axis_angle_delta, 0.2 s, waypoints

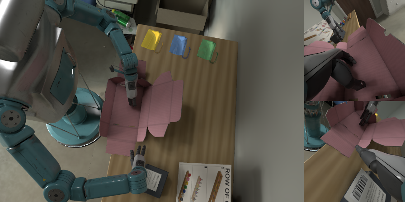R 512 -322 845, -4 -27 -96, 11 96 -28, 30, tips 56 104 74, 27 144 97, 4 154 102. L 423 29 817, 0 -1 -100, -36 93 -1, 63, tips 15 -7 124, 21 -84 126, 4 -86 125. Base. Camera 501 -336 1919, 3 31 -95, 99 15 8

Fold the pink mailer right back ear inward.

right position: 2.7 0.4 -0.4; rotation: -0.97 0.05 -0.22 2.3; gripper: 3.0; thumb: 0.0 0.1 0.0; index: 0.0 0.0 0.0; middle: 0.0 0.0 0.0
left position: -0.1 0.2 -1.2; rotation: 0.77 0.62 0.15 0.5; gripper: 6.4; thumb: 0.0 0.0 0.0; index: 0.0 -0.2 -0.1; middle: 0.0 -0.1 0.0
base: 0.0 0.0 0.0
